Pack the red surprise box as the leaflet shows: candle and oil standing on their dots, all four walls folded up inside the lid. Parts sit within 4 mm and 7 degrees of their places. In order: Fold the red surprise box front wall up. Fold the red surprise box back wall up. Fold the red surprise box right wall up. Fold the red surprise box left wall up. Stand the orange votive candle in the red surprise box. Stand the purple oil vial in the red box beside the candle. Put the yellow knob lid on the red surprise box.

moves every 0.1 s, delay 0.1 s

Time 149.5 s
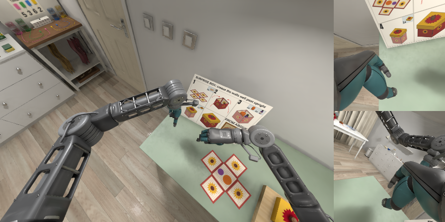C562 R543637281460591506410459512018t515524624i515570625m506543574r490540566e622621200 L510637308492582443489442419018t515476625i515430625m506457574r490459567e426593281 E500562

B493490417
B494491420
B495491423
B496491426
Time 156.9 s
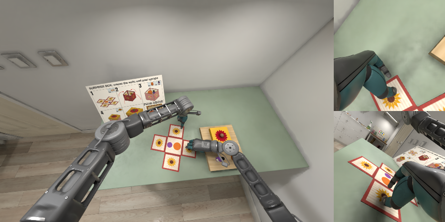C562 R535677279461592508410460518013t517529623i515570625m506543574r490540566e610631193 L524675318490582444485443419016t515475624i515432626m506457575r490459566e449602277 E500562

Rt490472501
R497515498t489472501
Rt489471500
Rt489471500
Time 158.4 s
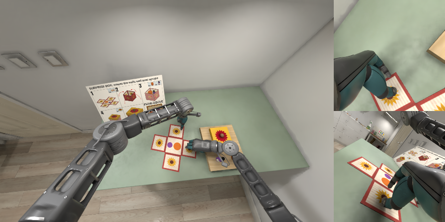C562 R535677279461592507410460518015t516526624i515570625m506543574r490540566e610631193 L524675316490582444485443419017t515475624i515429626m506457575r490459566e448603277 E500562

L498498496i500504499
L498496496
L498491496i501507499
L498488495i501508499
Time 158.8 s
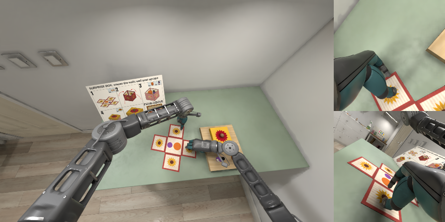C562 R535677279461592507410460518016t516526623i515570625m506543574r490540566e610631193 L523674315490582444485443419018t515475624i514427626m506457575r490459566e447602277 E500562

L498484494i501509499
Rt488472500 L498483492i501510499
L497481489i501510499
L497481485i501510499
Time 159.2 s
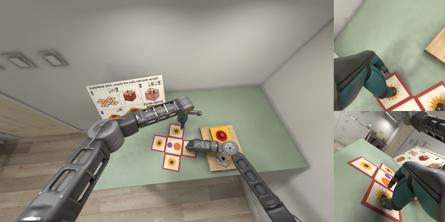C562 R535677279461592507410460518016t516526623i515570625m506543574r490540566e610631193 L523668314490582444485443419018t515475624i514428626m506457575r490459566e444600278 E500562

Rt488473500 L496481481i501511498
L495482477e486494503
L494485473i501508498e485496502
L494488473i501502500e485497501
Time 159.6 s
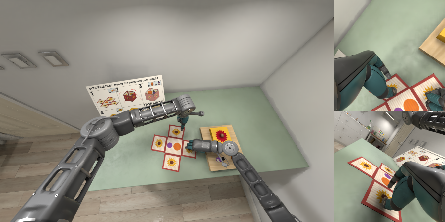C562 R535677279461592507410460518016t515526623i515570625m506543574r490540566e610631193 L522659309490583445485444419013t515475624i515437624m506457575r490459566e439598280 E500562

L492495474i500499501
Rt489474501 L490501475i500496501
L487506472i499494501
L486507468i499494501
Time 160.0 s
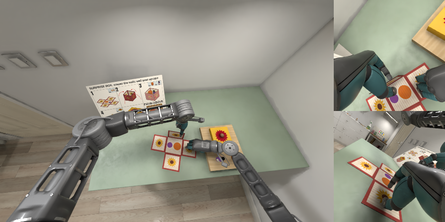C562 R535677279461592507410460518015t515526622i515570625m506543574r490540566e610631193 L519657298489582444485443419013t515475624i516438625m506457575r490459566e431599279 E500562

Rt490474501 L485511467i499495501
L485515469i499496501
L486520473
L488522477i500498500
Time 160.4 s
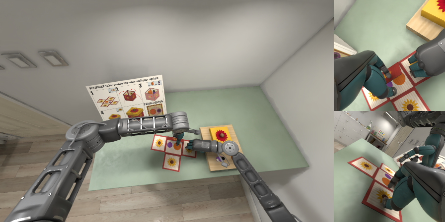C562 R535677279461592507410460518015t515527623i515570625m506543574r490540566e610631193 L514661286489582444485443419015t515475624i515432626m506457575r490459566e425602277 E500562

L492523483
L495520489
L497517493e499505497
L498512495e499502499
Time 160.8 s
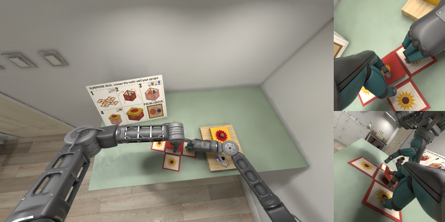C562 R535677279461592507410460518015t515527623i515570625m506543574r490540566e610631193 L511670279489582444485443419016t515475624i515431626m506457575r490459566e421607274 E500562

Rt491473501 L498507497i499500500
Li499501500
hold
hold
Rt491472501
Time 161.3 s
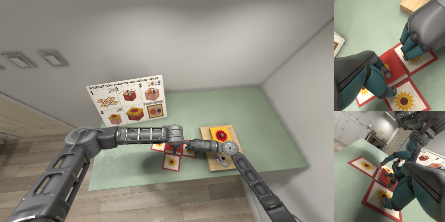C562 R535677279461592508410460518015t515527623i515570625m506543574r490540566e610631193 L510673278489582444485443419016t515475624i515432625m506457575r490459566e421607273 E500562

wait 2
Li500499500
Rt491473501
hold
Rt492473501
L499499500
L500489505
Rt492474502 L501477510
L502471518
Rt493474502 L503473523i500501500
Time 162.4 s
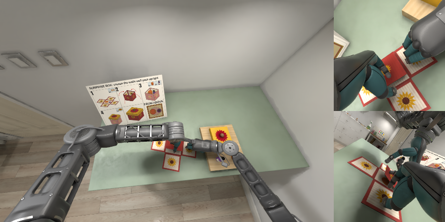C562 R535677279461592508410460518015t516527623i515570625m506543574r490540566e610631193 L511667281489582444485443419016t515475624i515431625m506457575r490459566e421606274 E500562

L504481530
L505491534
L505504531
Rt492473501 L504512525
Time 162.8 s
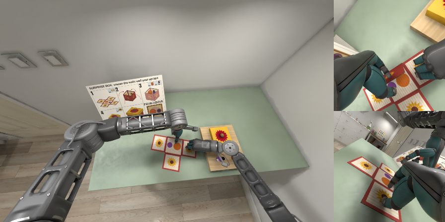C562 R535677279461592508410460518015t516527623i515570625m506543574r490540566e610631193 L513660293489582444485443420016t515475624i515432625m506457575r490459566e425601277 E500562

L503513523e512498502
L503506523
Rt493472501 L502488515
L500473501501500500500t500501500i500498500
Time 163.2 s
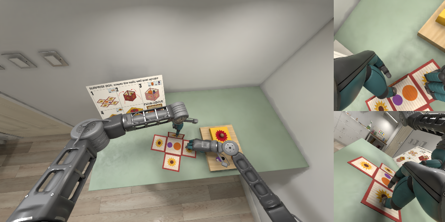C562 R535677279461592508410460518015t516527623i515570625m506543574r490540566e610631193 L515662303489582443485442420016t515475624i515432625m506457575r490459566e431600278 E500562

L497464486504500499500
L496466476509500498500
L496476465518500497500t500501500
Rt492472501 L495487459525500496500e477495498
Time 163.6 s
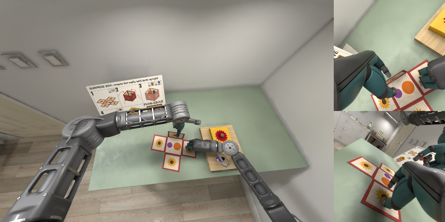C562 R535677279461592508410460518015t517527623i515570625m506543574r490540566e610631193 L515650295491589455484455412018t515476624i515430625m506457575r490459566e424596279 E500562

L495495454529501494500e482498497
L494500455530501494500e492503497
Rt492471500 L495506455529500494500e503509497
L495511456529500494500e514514497
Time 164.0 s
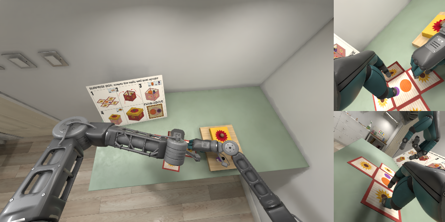C562 R535677279461592508410460518015t516527623i515570625m506543574r490540566e610631193 L513649281498600491481491402018t515476624i515430625m506457575r490459566e419596278 E500562

L495515456530500494500e524519497
Rt492471501 L496518459529500494500e529528492
L497516466524500495500e524532487
Rt493472501 L498512474518500497500e514534482
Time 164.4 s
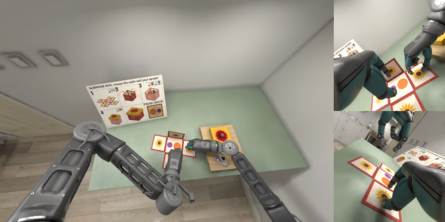C562 R535677279461592508410460518016t516526623i515570625m506543574r490540566e610631194 L512656265507594535483535408018t515476624i515430625m506457575r490459566e429607275 E500562

Rt493472501 L499510480515500497500e496546468
Rt493473501 L498511481514500497500e488550460
Rt492473502 L496517475517500497500e488550453
L496524469523500496500e493546449
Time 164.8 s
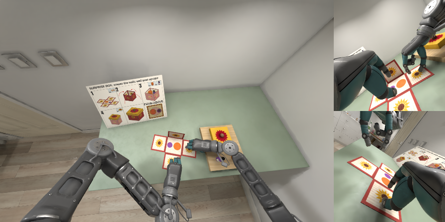C562 R535677279461592508410460518016t516526622i515570625m506543574r490540566e610631194 L512659258510586551484552416018t515476624i515430625m506457575r490459566e428621265 E500562

L496530469521500496500e493539448
L497533479513500497500e489528456
Rt493473501 L498526492e489516470
L498514498e494507486
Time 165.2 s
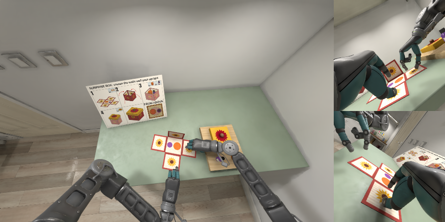C562 R535677279461592508410460518015t516527623i515570625m506543574r490540566e610631194 L511672249513571569487571430018t515476624i515430625m506457575r490459566e424638243 E500562

Rt493472501 Le497501497
hold
hold
hold
hold
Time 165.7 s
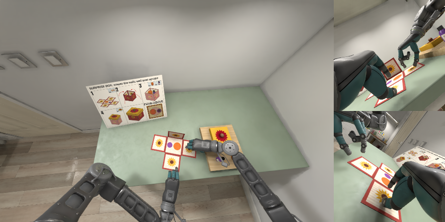C562 R535677279461592508410460518015t516527623i515570625m506543574r490540566e610631193 L511673249513571569487571430018t515476624i515430625m506457575r490459566e423638242 E500562

L498500499
hold
Rt493471501
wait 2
L499502499
L499504499e497503495
L499505499e495504491
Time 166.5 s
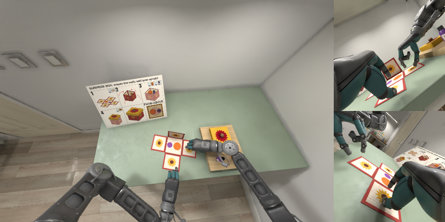C562 R535677279461592508410460518015t516527623i515570625m506543574r490540566e610631193 L510673249513571569487571430018t515476624i515430625m506457575r490459566e423639241 E500562

L498506499e494504490
L499506499e495503490
Rt493470500 L499507499e495503490
L499507499e495503491
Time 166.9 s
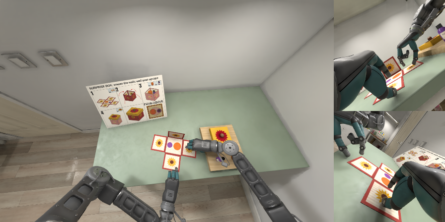C562 R535677279461592508410460518015t516527623i515570625m506543574r490540566e610631193 L511675249513571569487571430018t515476624i515430625m506457575r490459566e421640237 E500562

L499500499e500500501
Rt493471501 L499498500
Rt493472501 Lt500504501
hold
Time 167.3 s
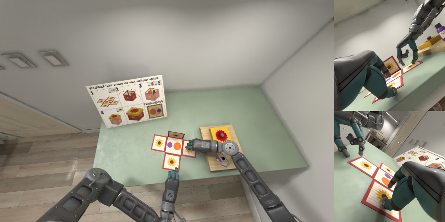C562 R535677280461592508410460518016t517526622i515570625m506543574r490540566e610631193 L510676249513571569487571430018t515476624i515430625m506457575r490459566e421640237 E500562

Lt501501500
Rt493473502
L499500500
Rt493474502 L499500503t500501500
L500500507t500501500e496500497
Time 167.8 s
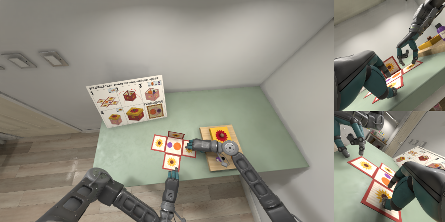C562 R535677279461592508410460518016t516526623i515570625m506543574r490540566e610631193 L510676249513571569487571430018t515476624i515430625m506457575r490459566e421640237 E500562

L501500507e494501494
L500501505e494502493
Le496501496
hold
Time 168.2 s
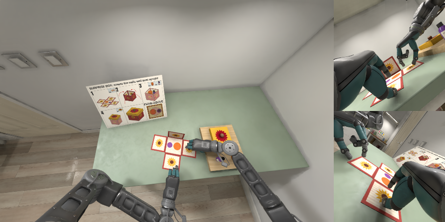C562 R535678279461592508410460518015t516527623i515570625m506543574r490540566e610631193 L511676251513571569487571430018t515477624i515430625m506457575r490459566e419640235 E500562

hold
hold
Rt493472501 L499500501e498501497
L500501503t499501500e497502495
Le497501496
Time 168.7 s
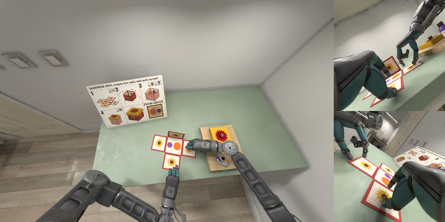C562 R535678279461592508410460518015t516527623i515570625m506543574r490540566e610631193 L511676252513571569487571430018t515476624i515430625m506457575r490459566e418641234 E500562

Rt493473502
Rt494473502
Lt500500501
hold
L499500502e498501497
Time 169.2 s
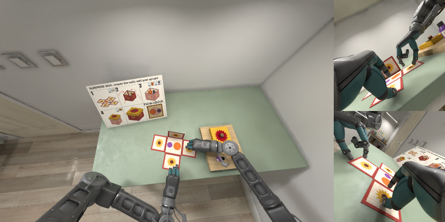C562 R535677279461592508410460518015t516527623i515570625m506543574r490540566e610631194 L511676252513571569487570430018t515476624i515430625m506457575r490459566e418641233 E500562

L499499503e496501495
L499497503e495502493
L499495503e496501494
Rt494472501 L499490503501500500500e496500497
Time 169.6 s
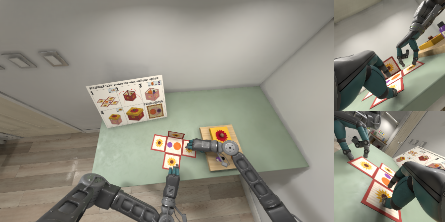C562 R535677279461592508410460518015t516527623i515570625m506543574r490540566e610631194 L511675253513571569487570430020t515479625i515430625m506457575r490459566e416641231 E500562

L499486503t501496499e497499501
L499484505t501495499e498498504
L500482507500500500500t501494499e499497506
Rt494471501 L501480510499500500500t501493499e499496508
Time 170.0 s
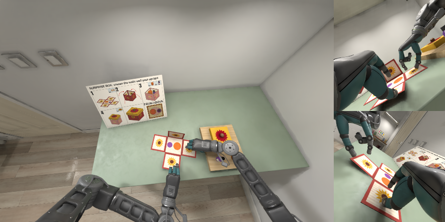C562 R535677279461592508410460518015t516527623i515570625m506543574r490540566e610631194 L511670253513571569487570430022t515480625i515430625m506457575r490459566e415641231 E500562

L502479514498500501500t501493498
L502479519497500501500t501492498
L503480523496500501500
L503483527495500501500
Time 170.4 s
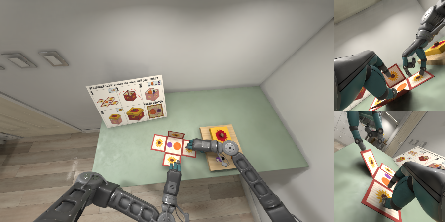C562 R535677279461592508410460518015t516527623i515570625m506543574r490540566e610631194 L512662257513574566486567427019t514477624i515430625m506457575r490459566e415640234 E500562

Rt494471501 L504487528495500501500
L502494527496500501500t502501501e500494514
Rt493470500 L501500526t501503501e499494513
L499506529t501504502e497493512
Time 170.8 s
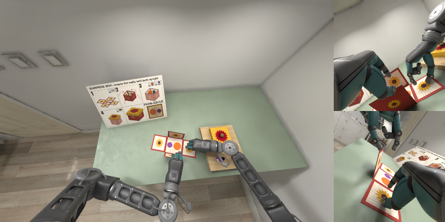C562 R535677280461592508410460518015t517527623i515570625m506543574r490540566e610631193 L514656269512579560485561422011t516469622i515430625m506457575r490459566e414637240 E500562

L498511533t500506502e495492511
L497516534t500504501e494492510
L496521532e494494507
Rt494472501 L495526524t499502500e496496504
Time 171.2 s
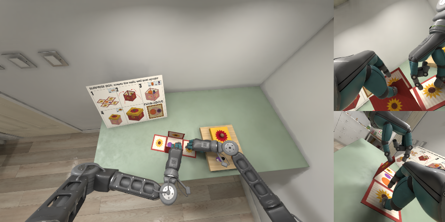C562 R535678280461592508410460518016t516526622i515570625m506543574r490540566e610631193 L513661282512579560485561422018t516476625i515430625m506457575r490459566e412634244 E500562

Rt494472502 L495528517
Rt494473502 L497527511
R499515497 L499523507t499501500
R499516497 L500513502
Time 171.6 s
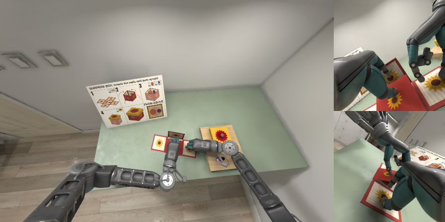C562 R535677280461592508410460518016t516526623i515570625m506543574r490540566e610631193 L512671289512579560485562423019t516477625i515430625m506457575r490459566e412634244 E500562

hold
L499502499
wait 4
Lt500503501
hold
hold
hold
L498491497
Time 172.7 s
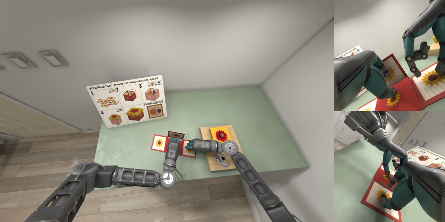C562 R535677280461592508410460518015t516526623i515570625m506543574r490540566e610631193 L513673290512579560485561422017t514475624i515430625m506457575r490459566e413635243 E500562

L497481493t501504501e496497503
L496473487t501502500e495497503
L495473482t501499500e495498500
L494479475t500498499e496501494
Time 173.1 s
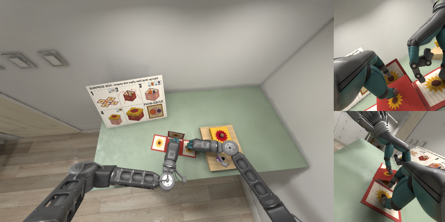C562 R535677280461592508410460518015t517526623i515570625m506543574r490540566e610631193 L512667287512579560485561423020t515478625i515430625m506457575r490459566e411634244 E500562

L493488469e496504490
L493501466e497506487
Rt493473501 L493510467e498507486
L494511473e498505488
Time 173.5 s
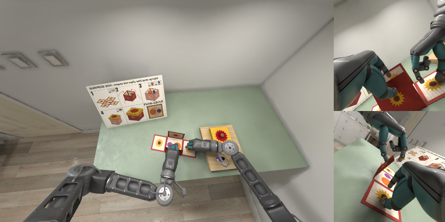C562 R535677280461592508410460518015t516527623i515570625m506543574r490540566e610631193 L510662276512579560485561422018t515476624i515430625m506457575r490459566e409635241 E500562

L494505479
Rt493473502 L492490490497501500500
L490479499494504501500
L488476507487508501500
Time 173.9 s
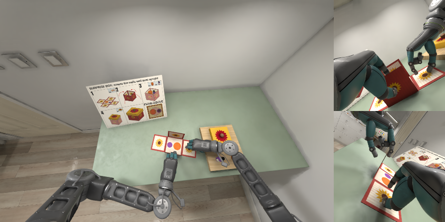C562 R535678279461592508410460518014t516527622i515570625m506543574r490540566e610631194 L508663268512580559485560422018t515476624i515430625m506457575r490459566e408636237 E500562

Rt494473502 L488481510480512501500e470475516
L489485510477514500500e467470518
L489489509478515499500e467468516
Rt493473501 L490492507479515497500e467466511
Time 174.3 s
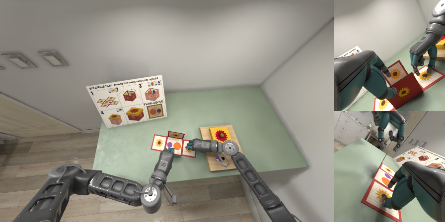C562 R535678280461592508410460518014t517527623i515570625m506543574r490540566e610631193 L503655271520593532470537412018t515476624i515430625m506457575r490459566e393624244 E500562

Rt493472501 L489493507479515496500
L487492507480515494500
L485492507482515491500
L482492506486516488500
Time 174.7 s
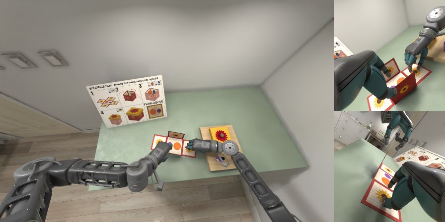C562 R535678280461592508410460518014t516527623i515570625m506543574r490540566e610631193 L500652272528596504455517413018t515476624i515430625m506457575r490459566e383613246 E500562

Rt493472501 L480492505491516485500
Rt493471501 L478494506498516483500
L479496506504515483500
L481499507508513484500
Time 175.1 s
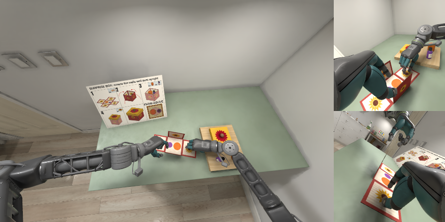C562 R535678280461592508410460518015t516527623i515570625m506543574r490540566e610631193 L493648274546587484437520425018t515476624i515430625m506457575r490459566e368594239 E500562

L483501507511511485500
L486503508512509488500
Rt493471501 L488505509512508490500
L487509511515511490500
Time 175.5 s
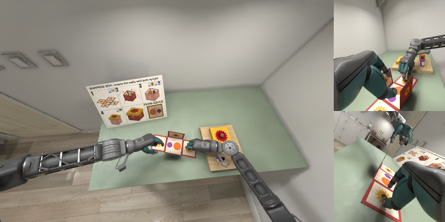C562 R535677280461592508410460518015t516527623i515570625m506543574r490540566e610631193 L488648277559580488433540438018t515476624i515430625m506457575r490459566e365585240 E500562

L483513514520515489500e511486523
Rt493470501 L479521518524521489500e513503520
L478530520525526491500e517519520
L477538524522529494500e528523530
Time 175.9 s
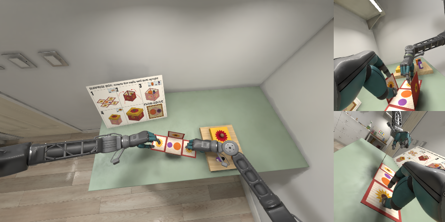C562 R535677280461592508410460518015t516527623i515570625m506543574r490540566e610631193 L482652284569573496431564466018t515476624i515430625m506457575r490459566e370579249 E500562

L478543525518529497500
L485542519511521499500
Rt493470500 L494538509504511500500
L499524501
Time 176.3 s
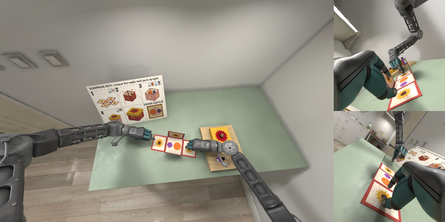C562 R535677280461592508410460518015t517526623i515570625m506543574r490540566e610631193 L474670294570570488431571512018t515476624i515430625m506457575r490459566e385591262 E500562

L499510500
hold
hold
hold
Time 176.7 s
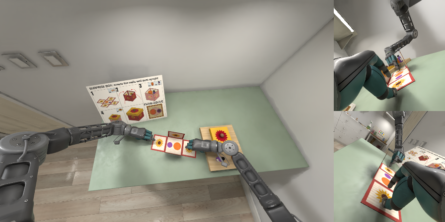C562 R535678280461592508410460518015t516526623i515570625m506543574r490540566e610631193 L474674294570571487431571513018t515476624i515430625m506457575r490459566e386592263 E500562

L499501499
L499503499
L499505499
L499506499
Rt494471501 L499500499
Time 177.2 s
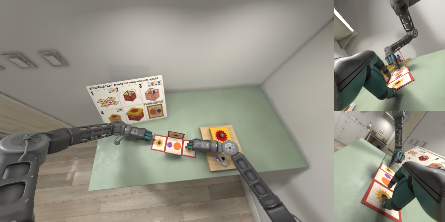C562 R535678280461592508410460518015t516526623i515570625m506543574r490540566e610631193 L474675294570571487431571513018t515476624i515430625m506457575r490459566e387593263 E500562

hold
hold
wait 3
Rt494472501
L503500499
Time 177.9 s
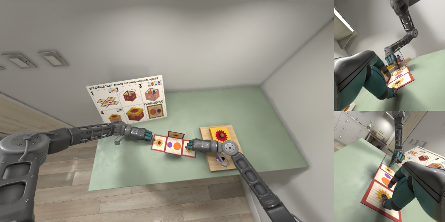C562 R535678280461592508410460518015t516526623i515570625m506543574r490540566e610631193 L475675294570571487431571513018t515476624i515430625m506457575r490459566e387593263 E500562

L506500498
L507500497500501500500
Rt494472502 L504501498
L502501499
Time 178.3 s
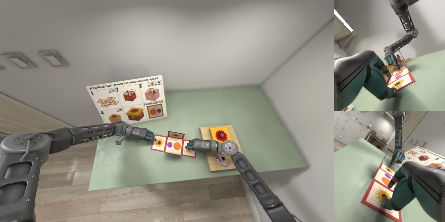C562 R535678280461592508410460518015t516526622i515570625m506543574r490540566e610631193 L477675294570571486431571513018t515476624i515430625m506457575r490459566e387593264 E500562

Rt494473502
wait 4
Rt493472501 L501500498
L502501498
Lt500501501
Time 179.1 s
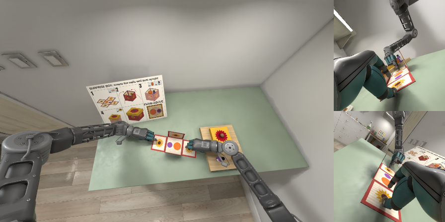C562 R535678280461592508410460518015t517527623i515570625m506543574r490540566e610631193 L478675294569571486431571513018t515476624i515430625m506457575r490459566e388593264 E500562

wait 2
Lt499501500
hold
Rt493473501 L501501498
hold
L502500498
R499516497t493473502 L502499498t499501500
Rt493474502 L502499498
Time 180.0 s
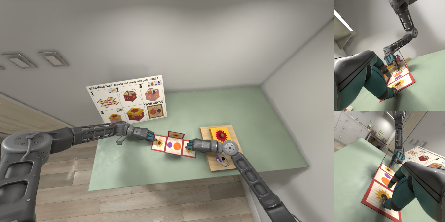C562 R535678280461592508410460518015t516526622i515570625m506543574r490540566e610631193 L478675294569571486430571513019t515477625i515430625m506457575r490459566e388593264 E500562

L502497498
L502495499
L502491499t500497500
L502487499t500495499
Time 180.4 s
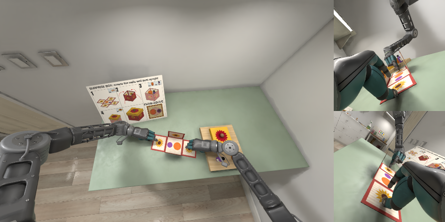C562 R535678280461592508410460518015t516527623i515570625m506543574r490540566e610631193 L479674293569571486430571513022t514480625i515430625m506457575r490459566e387592264 E500562

L504483498500500500500t500494499
L506481498t500493499
L510480497500500501500t500493499
L513479497501500503500t500492499
